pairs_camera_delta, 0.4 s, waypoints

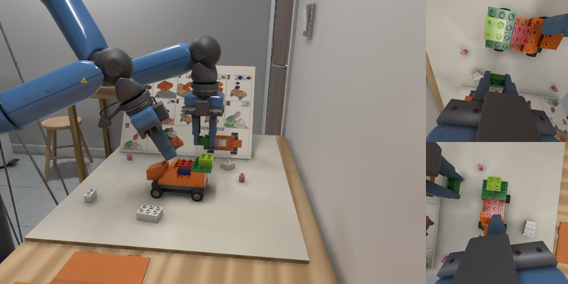R -102 26 705, 45 80 39, 17 35 -92, 0. L -22 -6 800, -2 93 36, -99 -7 13, 31. Base. Camera 396, 1 -93 -36

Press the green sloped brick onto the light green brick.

R: position x=-8 y=+1 z=+14 rotation rx=+0.4 ry=+0.2 rz=-0.7 | L: position x=+1 y=-7 z=-46 rotation rx=-0.5 ry=+36.8 rz=+14.1 grip=-31 | base forward=+0 left=+0 turn_left=+0.0
